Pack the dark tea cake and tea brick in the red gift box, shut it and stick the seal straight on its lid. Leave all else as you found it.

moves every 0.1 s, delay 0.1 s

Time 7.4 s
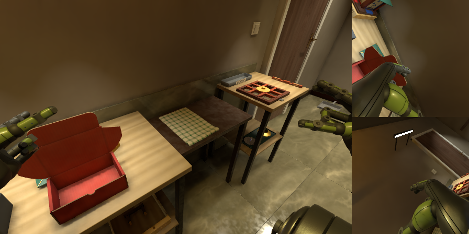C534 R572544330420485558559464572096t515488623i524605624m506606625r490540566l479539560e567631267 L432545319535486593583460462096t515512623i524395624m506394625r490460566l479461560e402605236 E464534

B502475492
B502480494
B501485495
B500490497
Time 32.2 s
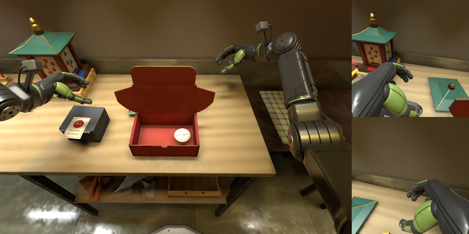C550 R545597399430571495492500600055t515512624i524582625m506582625r490540566l479539560e580585305 L426592355555574538545512411064t515492624i523414626m506414625r490460566l478461560e372573249 E500550

R478518479500487500500
R472521475500485501500
R470524473500483501500
R471524474500483500500
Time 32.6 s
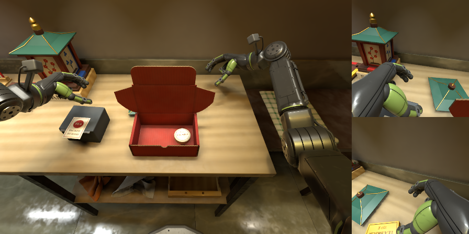C550 R536605391432571482475500597079t515500624i524594625m506594625r490540566l479539560e577590303 L426592355555574538545512411064t515492624i523414626m506414625r490460566l478461560e372573249 E500550

R471523475500484500500
R474520477500486500500
R481515482500489500500
R489509488500493500500
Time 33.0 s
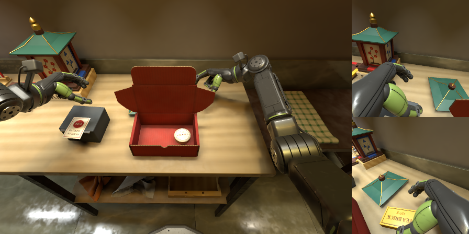C550 R523615380438571467453500588080t515499624i524594625m506594625r490540566l479539560e572594302 L426592355555574538545512411064t515492624i523414626m506414625r490460566l478461560e372573249 E500550

R495503494
R499500497500499501500
R501499499
R501499499500500500500
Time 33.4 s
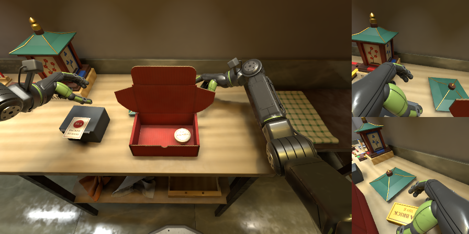C550 R520618377440571463447500585080t515499624i524594625m506594625r490540566l479539560e571596301 L426592355555574538545512411064t515492624i523414626m506414625r490460566l478461560e372573249 E500550

R500501499501500499500
R496508496502500496500
R493515494503500494500
R494518495503500495500
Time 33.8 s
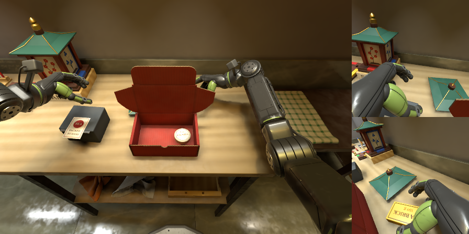C550 R519620376442573463447500585080t515499624i524594625m506594625r490540566l479539560e571597301 L426592355555574538545512411064t515492624i523414626m506414625r490460566l478461560e372573249 E500550

R496519496
R499518498501500499500
R501514499
hold
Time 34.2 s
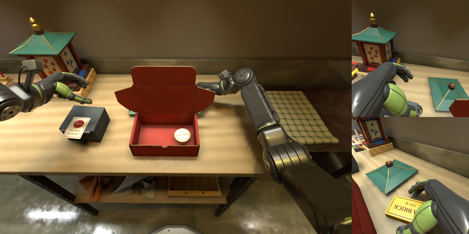C550 R517628375445576466447500585080t515499624i524594625m506594625r490540566l479539560e569600299 L426592355555574538545512411064t515492624i523414626m506414625r490460566l478461560e372573250 E500550

R502508498
Rr501501501
hold
Rt500509500i500490500m500490500
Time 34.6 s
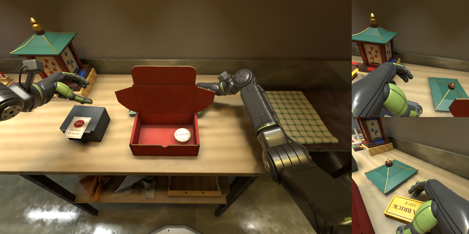C550 R517628376446578468447498585080t515499624i524594625m506594625r490539565l478539560e569600299 L426592355555574538545512411064t515492624i523414626m506414625r490460566l478461560e372573251 E500550

Rt500512500i500487500m500488500r500501501
Rt500512500i500487500m500488500
Rt500510500i500495500m500495500
Rt500503500i500495500m500495500
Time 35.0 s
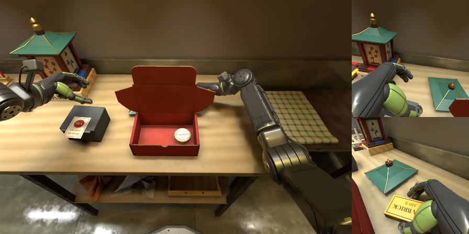C550 R517628376446578468447498585058t515510624i524582625m506583625r490539565l479539560e570600299 L426592355555574538545512411064t515492624i523414626m506414625r490460566l478461560e372573251 E500550

Rt501500500i500499500m500499500
Rt500506500i499496500m500497500r500501499l500500499
Rt501515498i499493499m500494498r500501498l501500497
Rt501520497i499491499m500491498r501500497
Rr501500497l501501497
R502507498t501522497i499489499m500490498
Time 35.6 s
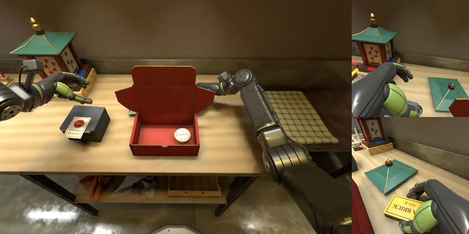C550 R517628376446578468446498584051t515512624i524578625m506578625r489540564l479539557e570600299 L426592355555574538545512411064t515492624i523414626m506414625r490460566l478461560e372573250 E500550

Rr500500497l501500498
R502503497t500522497i499491499m500492499l500500498
R502493497t500520497i500492499m500494499r500500497l500500498
R504482497t500517498i500493499m500494499l500500498
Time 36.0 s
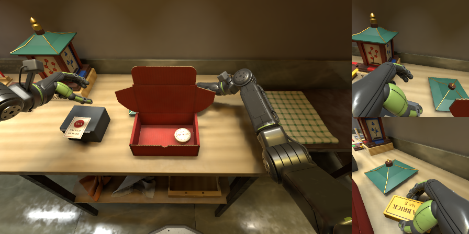C550 R517628376446578467446498584050t515512625i523577625m506577625r490540561l479540555e569600299 L426592355555574538545512411064t515492624i523414626m506414625r490460566l478461560e372573250 E500550

R509470496499503501500t501515498i500494499m500494498r500501497l500501498
R519468491500507499500t502513498m500495498l500501498
R533476484501511498500t502512499m500495499r500501498l500501498
R543483480501514498500i499494499m500494499r500501498
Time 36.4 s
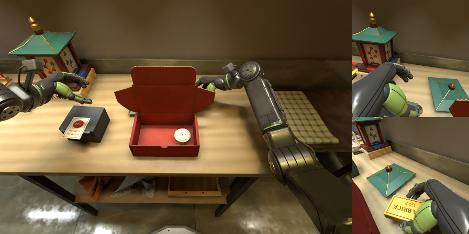C550 R521619374445578469451500587050t514513624i524578625m506578625r490541558l478541553e574600297 L426592355555574538545512411064t515492624i523414626m506414625r490460566l478461560e372573249 E500550

R545485478500516498500t502515498i499493499l500501499
R543483477500516498500m500493498r500501499
R541482475501516497500t502516498i499492499r500502499
R539481474501516497500
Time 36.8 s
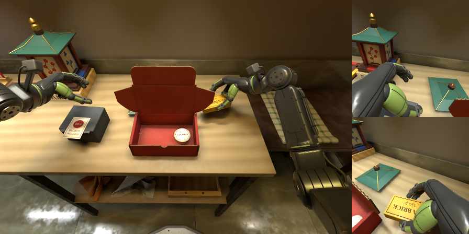C550 R539612365442580483472500596050t515513624i524578625m506578625r490542556l478542551e588607284 L426592355555574538545512411064t515492624i523414626m506414625r490460566l478461560e372573250 E500550

R536480473500515498500
R531481475500512498500
R523485480500509498500
R515490487500506499500
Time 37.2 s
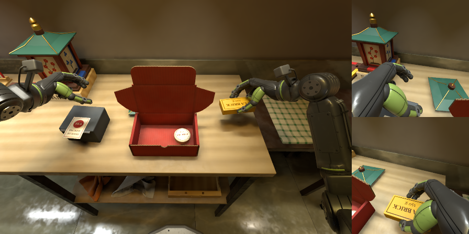C550 R555604355443582497494500600050t515513624i524578625m506578625r490543556l478542551e600608272 L426592355555574538545512411064t515492624i523414626m506414625r490460566l478461560e372573250 E500550

R507495494
hold
hold
hold
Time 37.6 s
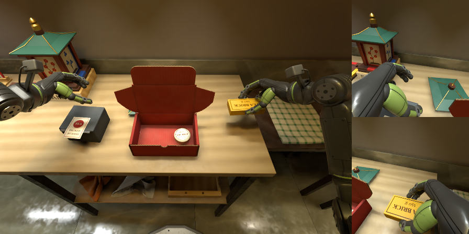C550 R559602352444583500500500600050t515513624i524578625m506578625r490543556l478542551e602607269 L426592355555574538545512411064t515492624i523414626m506414625r490460566l478461560e372573250 E500550

R500498499500500500500
B493502500
B480505500
B465509500
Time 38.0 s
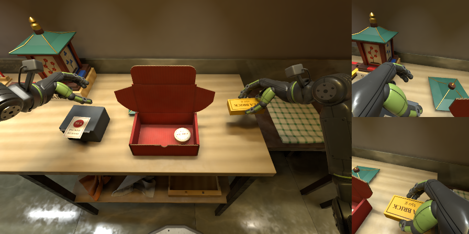C551 R559602352444583500500500600050t515513624i524578625m506578625r490543556l478542551e602607268 L426593355555575537545511411064t515492624i523414626m506414625r490460566l478461560e372573249 E500550

B454512501
B451513501
B456511501
B467508500
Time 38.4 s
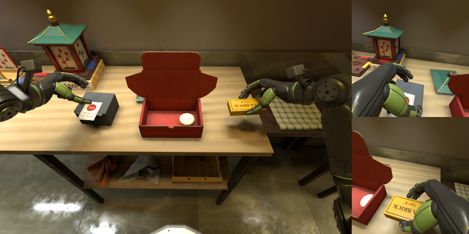C550 R559601352444583501500499600050t515513624i524578625m506578625r490543556l478542551e604608272 L426591355555574538545512411064t515492624i523414626m506414625r490460566l479461560e372572253 E500550

B484504500
hold
hold
hold
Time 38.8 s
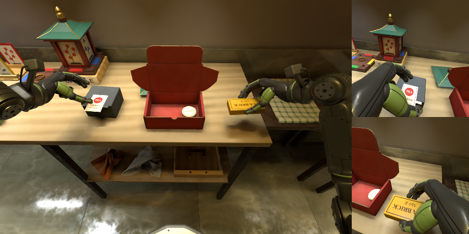C550 R559602353444583500500500600050t515513624i524578625m506578625r490543556l478542551e602607270 L426592356555574538545512411064t515492624i523414626m506414625r490460566l479461560e372574251 E500550

hold
hold
hold
hold
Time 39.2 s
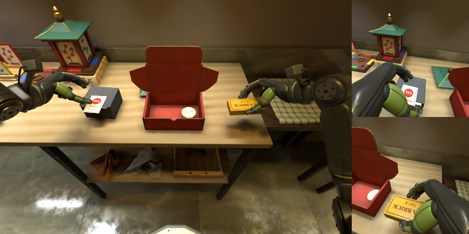C550 R559601352444583500500500600050t515513624i524578625m506578625r490543556l478542551e603607269 L426592355555574538545512411064t515492624i523414626m506414625r490460566l479461560e372573250 E500550

hold
hold
R488499501
R474499503
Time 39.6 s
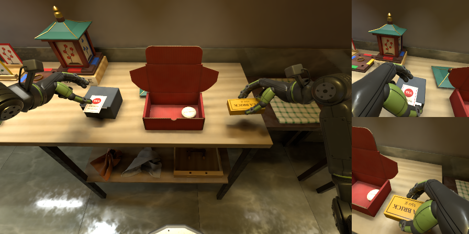C550 R558602352444583500500500600050t515513624i524578625m506578625r490543556l478542551e602607269 L426592355555574538545512411064t515492624i523414626m506414625r490460566l479461560e372573250 E500550

R461499506
R453500509
R448500510
R447500509
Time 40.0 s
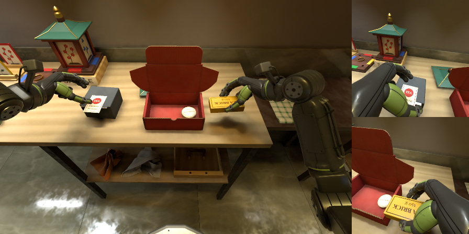C550 R540602356444583500500500600050t515513624i524578625m506578625r490543556l478542551e595609276 L426592355555574538545512411064t515492624i523414626m506414625r490460566l478461560e372573250 E500550

R447500509
R448500509
R448499509
R448500509
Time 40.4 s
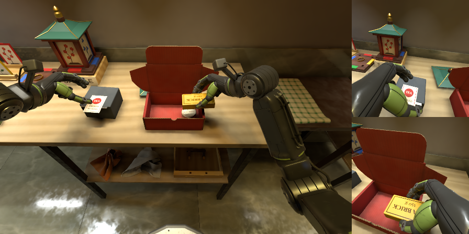C550 R517603360444583500500500600050t515513624i524578625m506578625r490543556l478542551e581610285 L426592355555574538545512411064t515492624i523414626m506414625r490460566l479461560e372573250 E500550

R447500509500499500500e474490521
R450501509e486482523
R461510507e495484517
R474520504e501491508
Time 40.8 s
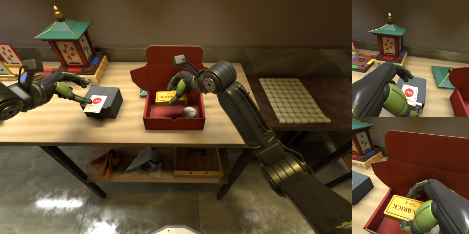C550 R494604364444583499499500600050t515513624i524578625m506578625r490543556l478542551e570606294 L426592355555574538545512411064t515492624i523414626m506414625r490460566l479461560e372573250 E500550

R489529502e503501498
R499532500e503509490
R502532499e502512488
R501529499e501510490
